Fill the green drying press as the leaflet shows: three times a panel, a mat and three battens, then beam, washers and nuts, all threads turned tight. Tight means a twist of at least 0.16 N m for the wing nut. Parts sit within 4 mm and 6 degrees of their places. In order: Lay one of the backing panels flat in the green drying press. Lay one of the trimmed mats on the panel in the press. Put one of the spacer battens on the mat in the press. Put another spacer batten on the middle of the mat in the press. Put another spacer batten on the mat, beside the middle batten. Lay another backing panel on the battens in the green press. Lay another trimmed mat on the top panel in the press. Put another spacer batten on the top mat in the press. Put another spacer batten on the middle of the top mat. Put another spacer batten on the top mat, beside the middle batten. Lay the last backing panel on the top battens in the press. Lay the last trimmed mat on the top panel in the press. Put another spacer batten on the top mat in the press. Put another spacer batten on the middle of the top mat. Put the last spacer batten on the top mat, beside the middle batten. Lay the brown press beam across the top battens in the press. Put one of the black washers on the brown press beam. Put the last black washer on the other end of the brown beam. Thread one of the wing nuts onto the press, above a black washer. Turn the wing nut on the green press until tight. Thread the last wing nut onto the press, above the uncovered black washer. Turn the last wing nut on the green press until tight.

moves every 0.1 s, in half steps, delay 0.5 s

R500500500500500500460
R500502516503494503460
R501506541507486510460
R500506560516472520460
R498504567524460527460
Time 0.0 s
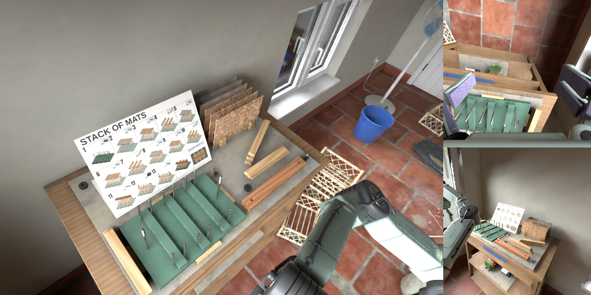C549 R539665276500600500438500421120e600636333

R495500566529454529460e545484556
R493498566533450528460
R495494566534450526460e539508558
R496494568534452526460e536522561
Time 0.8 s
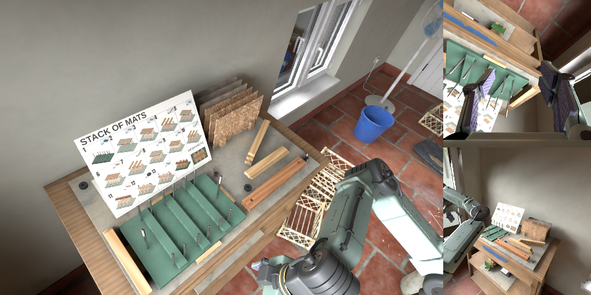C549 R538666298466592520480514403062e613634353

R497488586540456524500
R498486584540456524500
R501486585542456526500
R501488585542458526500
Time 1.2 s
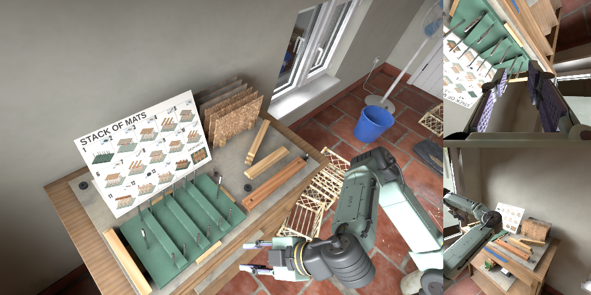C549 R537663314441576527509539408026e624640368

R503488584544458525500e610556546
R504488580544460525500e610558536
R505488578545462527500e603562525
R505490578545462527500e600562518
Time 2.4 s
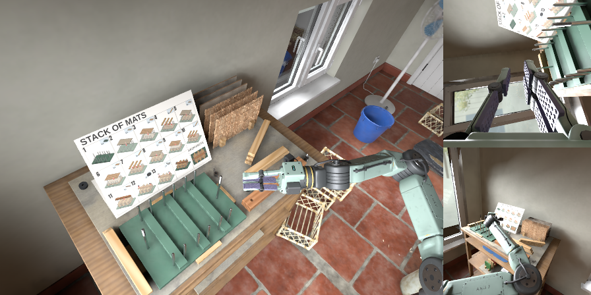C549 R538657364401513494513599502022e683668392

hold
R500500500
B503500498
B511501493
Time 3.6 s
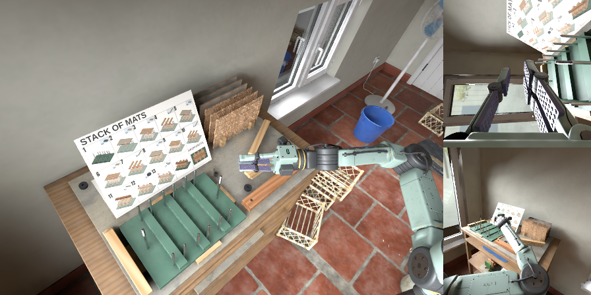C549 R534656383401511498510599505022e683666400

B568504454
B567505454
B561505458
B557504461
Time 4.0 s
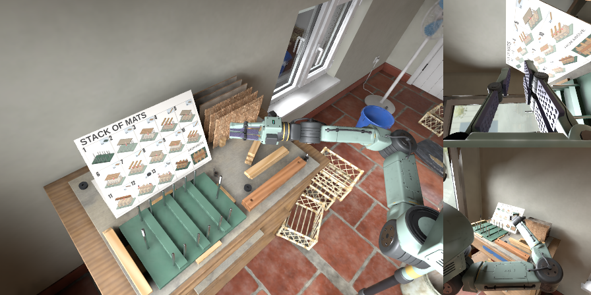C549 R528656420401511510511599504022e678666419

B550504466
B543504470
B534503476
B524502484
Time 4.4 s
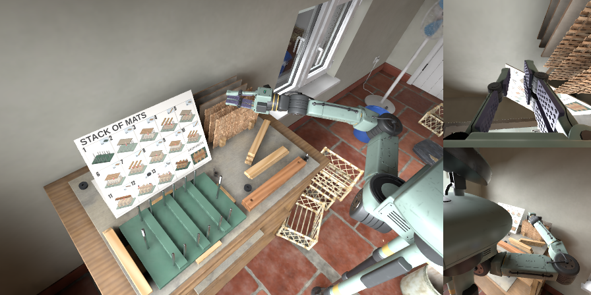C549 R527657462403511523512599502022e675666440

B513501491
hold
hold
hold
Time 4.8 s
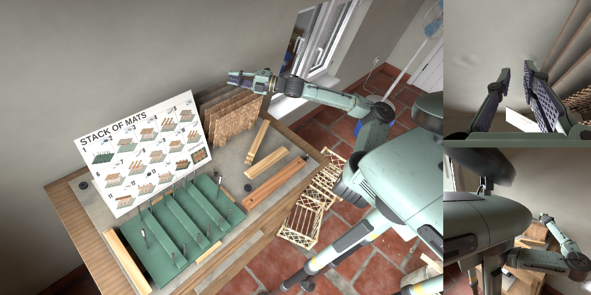C549 R530657491406511532512599501022e676666454

hold
hold
hold
R503504503511494501500
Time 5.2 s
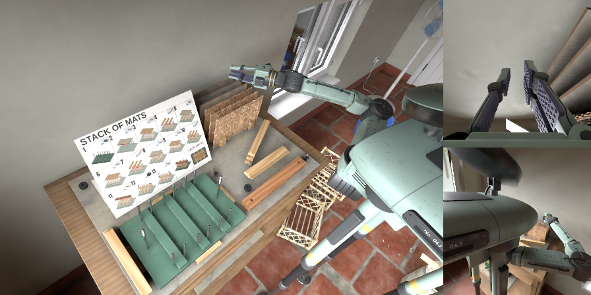C549 R531656494406511533512599501022e676666456

R507508509524486504500
R509504516539476506500
R513498523549470505500
R524498533554468506500
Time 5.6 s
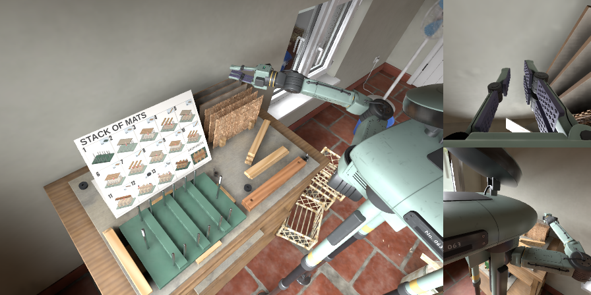C549 R531656494406511533512599501022e676666456

R532502535555464505500
R541510534554464506500
R547516535552464508500
R555526534553462510500
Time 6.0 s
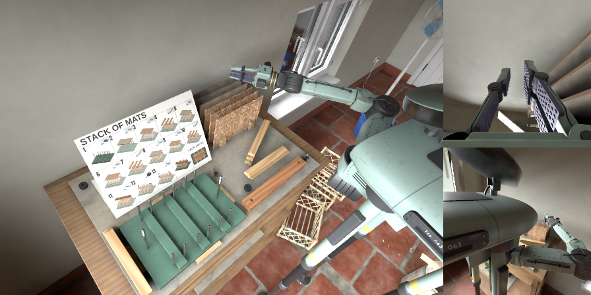C549 R533657497402500520506596529022e677652452

R557534532551460511500
R553542527550462515500e452562543
R545550521550462517500
R533558514551462519500
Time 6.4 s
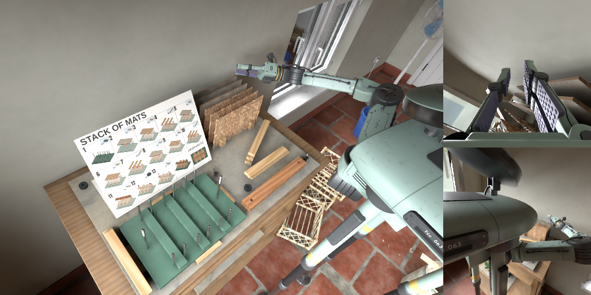C549 R543660506401492488486573567022e671647454

R521562507549466520500
R508564498547468520500
R498560492543470519500
R489544489529478515500
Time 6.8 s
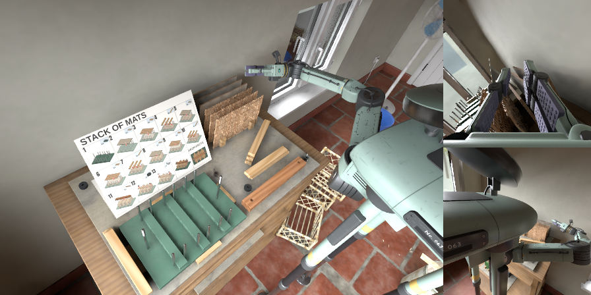C549 R553668511408493461462545581022e661659462

R484526486518486512500
R489510491
R495502497502498501500
hold
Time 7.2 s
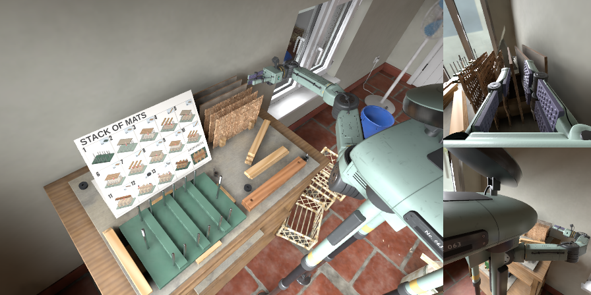C549 R556683512422499437437507577022e644673469

hold
hold
R487500483e514486498
R474500468
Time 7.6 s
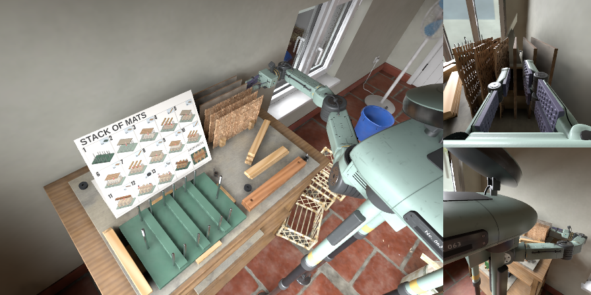C549 R554686510425500434434500575022e639675470

R469498465
R471498471
R483500484
R495500495
hold
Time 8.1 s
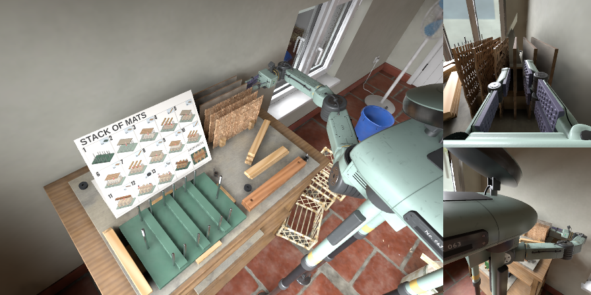C549 R552686508425500434434500575022e641673469

R500500500500500500478
hold
hold
hold
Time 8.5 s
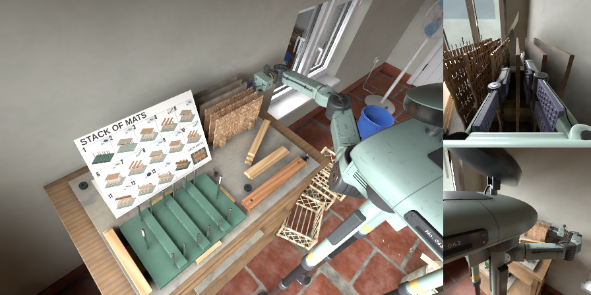C549 R548685503425500434434500575022e643672469

hold
hold
hold
hold
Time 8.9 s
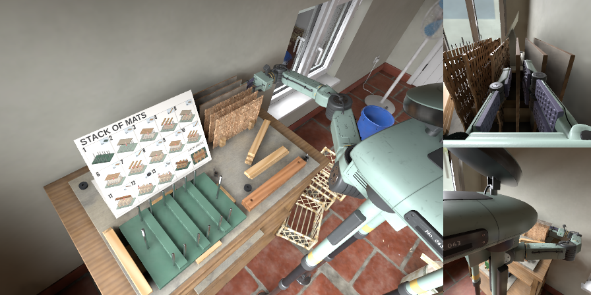C549 R548685503425500434434500575011e643672469

R500496500
R500478500
R500454500
R500426500e501462496
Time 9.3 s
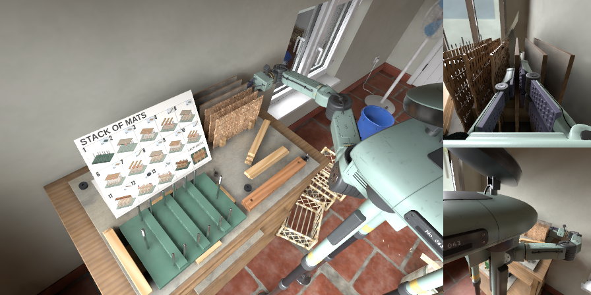C549 R548685503425500434434500575006e643672469

R500406500499500502500e498452494
R500392500e496450493
R500390500e490452494
R500396500e490458493
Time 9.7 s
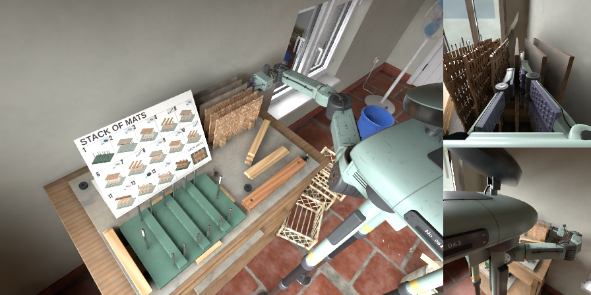C549 R548681503425501434434500575006e643670469

R500402500e486460494
R500424500
R500448500
R500474500
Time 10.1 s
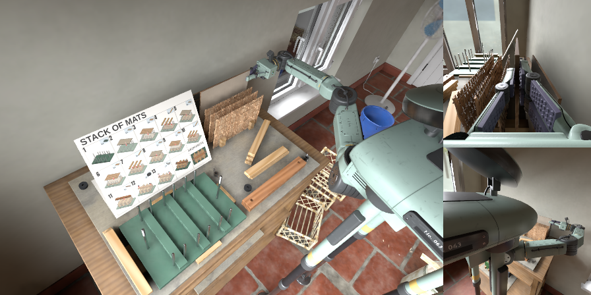C549 R548662503425501434434500575006e642659467

hold
hold
R500500500
hold
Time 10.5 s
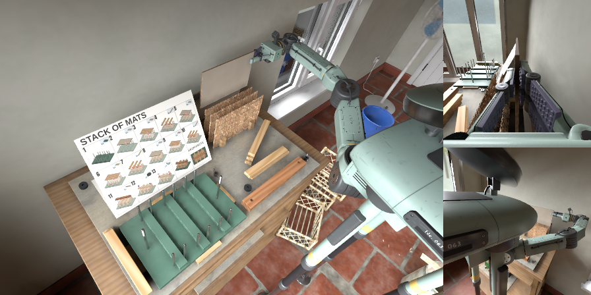C549 R548642503425501434434500575006e639652466

R503492497497502503500
R509478493496508501500
R516454498494516500500
R522426506490522501500
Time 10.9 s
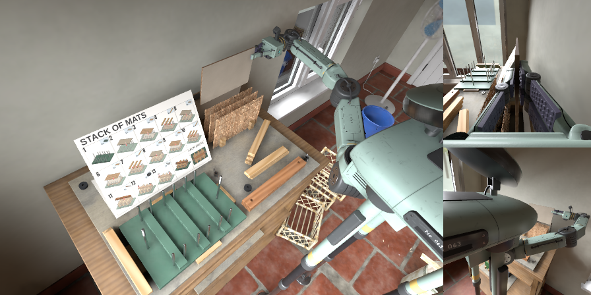C549 R548642503425501434434500575006e639652466

R526414511484526500500
R530416510475526499500e562480477
R531438500467518495500e562496477
R528468482463508494500e558502478
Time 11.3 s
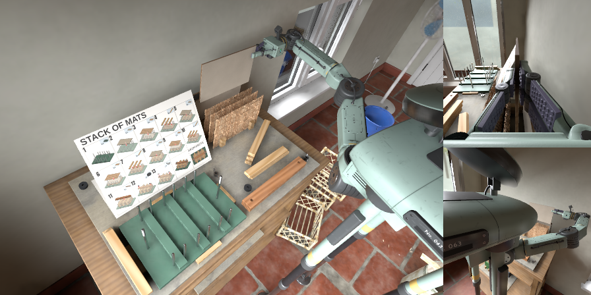C549 R550635502420499440440503580006e646649464

R526504460458498491500e563518480
R526536437453488486500e567528479
R526554428452482484500
R521562428456480483500
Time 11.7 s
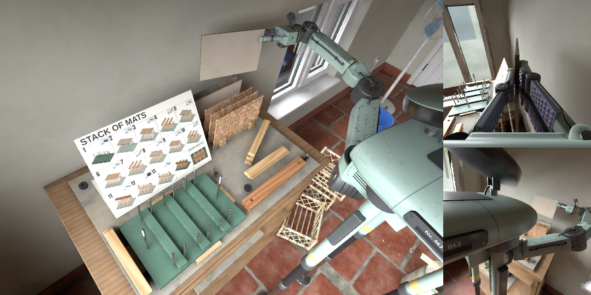C549 R555620504412493454453517587006e659644458

R514554440465482487500
R509540456476486490500
R506522476488490495500
R504508491496496499500
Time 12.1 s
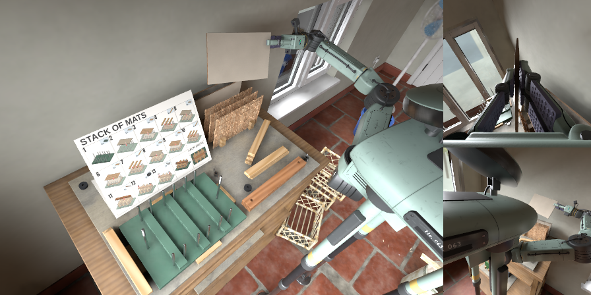C549 R561628490414485452452553570006e673647453

hold
hold
hold
B499502502
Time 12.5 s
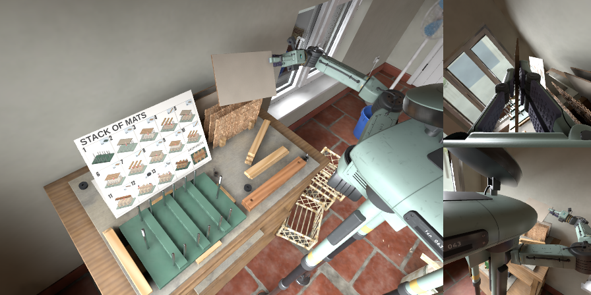C549 R563635482417484446451566557006e678651451

B498507506
B497514513
B496522519
B495528524
B493533529
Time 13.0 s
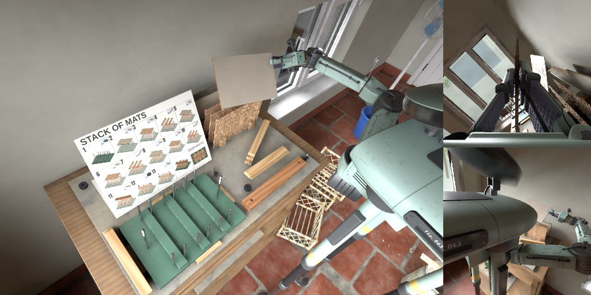C549 R562635481417484446450566557006e678651451

B492537533
B492539534
B492539534
B492537532
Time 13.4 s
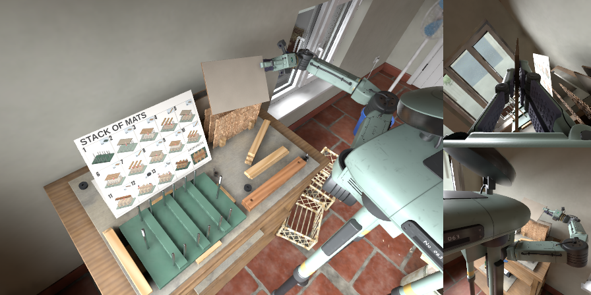C549 R548635471420484442448566554006e665651446

B493533529
B494529526
R500500500 B495523521
B497516515
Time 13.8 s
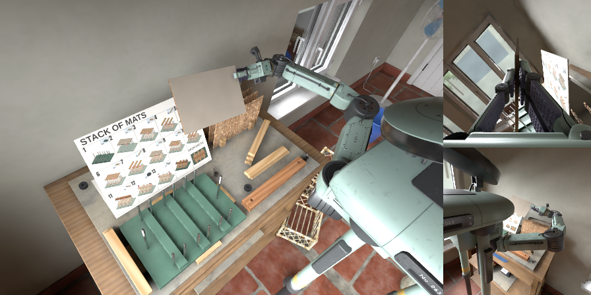C549 R518635445427484433442566548006e639651436

B498509508
hold
hold
hold
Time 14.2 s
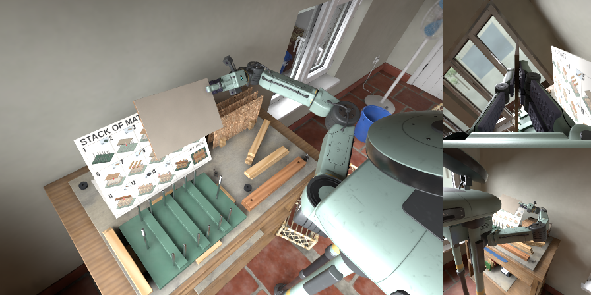C549 R502635428432484428439566544006e621651426

hold
hold
hold
hold
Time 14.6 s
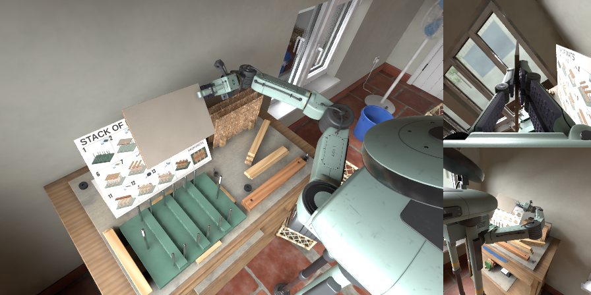C549 R499635425433484428438566543006e618651424

Re501514504
Re499542513
Re500568516
Re497580518
Re490580517
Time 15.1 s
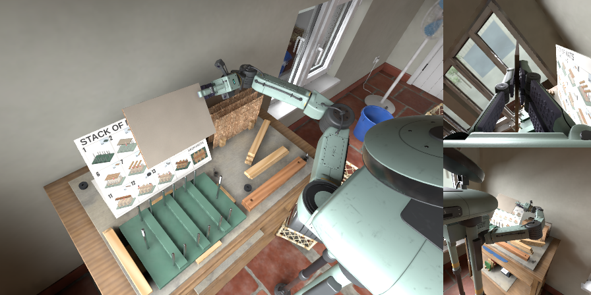C549 R499635425433484428438566543006e618651424

Re483578515
Re480576512
Re474574509
Re469570509
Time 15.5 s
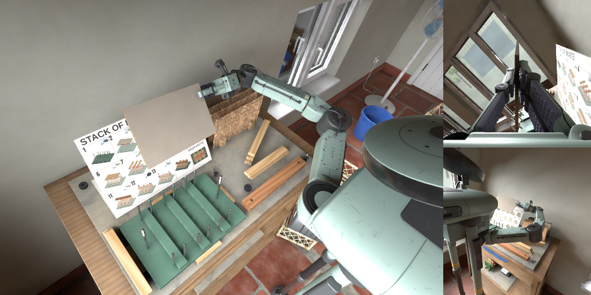C549 R499635425433484428438566543006e618662426

Re458586507
R502504491496498499500
R503512481491496498500
R506524461484494488500e479614498
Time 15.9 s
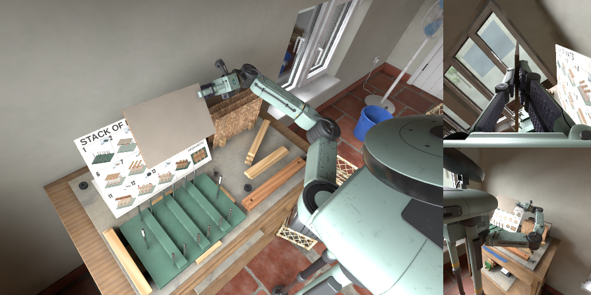C549 R499635425433484428438566543006e615675429

R509534443478494473500e486620494
R514540432475498461500e542540480
R521544411477502448500e582466473
R524548406481506439500e595430467
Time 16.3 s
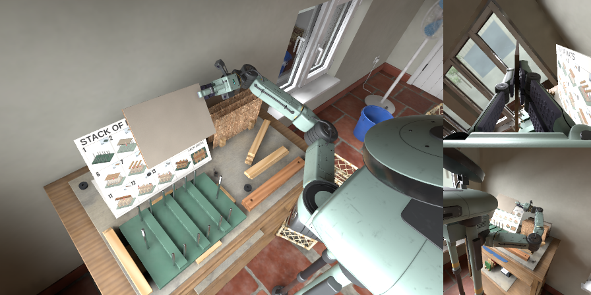C549 R499636423434483427438567540006e616677428

R522552409482510436500e585410464
R522556413483510440500
R522554421485508446500
R516546444489506460500
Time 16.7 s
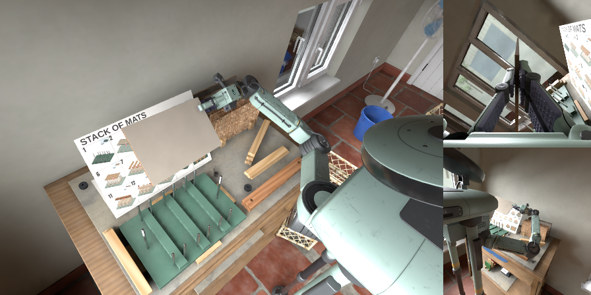C549 R501644410432488428455585528006e623688425

R509540466493504475500
R506526484496502487500
hold
hold
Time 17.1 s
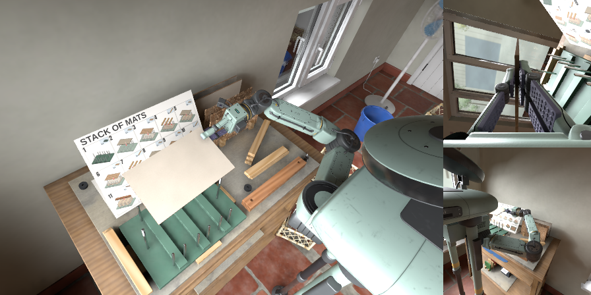C549 R506655391426512434499598519006e639669417

hold
R502520499
R504542499
R504558499
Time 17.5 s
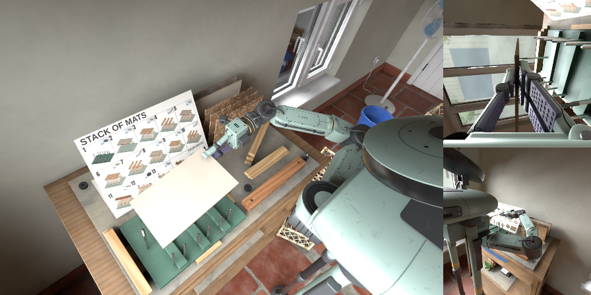C549 R508662384427522435517597515006e641663414

R502564499
R500568500
R500570500
R500568500
